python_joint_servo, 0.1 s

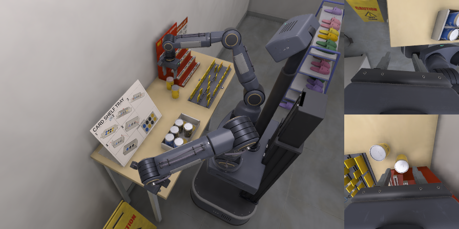R joints -13 38 7 67 -23 82 -66, 549 -123 937, 0 0 -100, 100 -1 0, 60. L joints 13 -3 -35 92 -6 87 -51, 250 475 959, -1 -26 -97, -6 -96 26, 60. Torso joints 381. Base. Camera 35 755 1851, 31 -53 -79, -88 -48 -2
right.servo_j([-0.233, 0.661, 0.118, 1.168, -0.404, 1.440, -1.152])
right.gripper.move(0.060)
left.servo_j([0.227, -0.056, -0.606, 1.606, -0.102, 1.524, -0.896])
left.gripper.move(0.060)
torso.move(0.381)
base.move(0.000, 0.000, 0.000)

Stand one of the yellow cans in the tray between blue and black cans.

right.servo_j([-0.226, 0.666, 0.116, 1.196, -0.406, 1.406, -1.148])
